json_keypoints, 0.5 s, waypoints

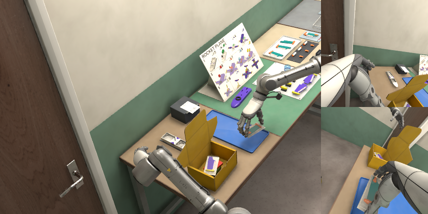R 630 -316 890, -8 8 -99, 48 88 3, 101, tips 9 -10 133, 25 108 136, 7 107 135, -12 108 131. L 860 179 1104, -13 -73 -67, -98 18 0, 104, tips 9 10 133, 25 -112 135, 7 -113 135, -11 -113 131. Base. Camera 180 1066 2218, 45 -65 -62, -87 -47 -15
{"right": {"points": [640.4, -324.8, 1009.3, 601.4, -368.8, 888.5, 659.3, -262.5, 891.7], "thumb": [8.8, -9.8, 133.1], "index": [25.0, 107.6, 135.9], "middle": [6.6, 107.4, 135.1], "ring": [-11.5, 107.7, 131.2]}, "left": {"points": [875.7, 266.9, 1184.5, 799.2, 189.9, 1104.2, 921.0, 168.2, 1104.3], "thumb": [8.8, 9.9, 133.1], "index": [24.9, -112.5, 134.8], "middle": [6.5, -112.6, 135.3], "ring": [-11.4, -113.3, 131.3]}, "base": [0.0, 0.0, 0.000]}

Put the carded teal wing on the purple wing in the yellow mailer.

{"right": {"points": [660.3, -231.9, 1052.6, 626.5, -271.2, 932.1, 672.7, -175.5, 934.7], "thumb": [6.8, 3.2, 136.1], "index": [24.4, 101.9, 137.4], "middle": [6.5, 101.6, 135.4], "ring": [-11.5, 105.5, 131.3]}, "left": {"points": [875.7, 267.1, 1184.2, 799.2, 189.9, 1104.1, 921.0, 168.3, 1104.2]}, "base": [-0.1, 0.1, 0.000]}
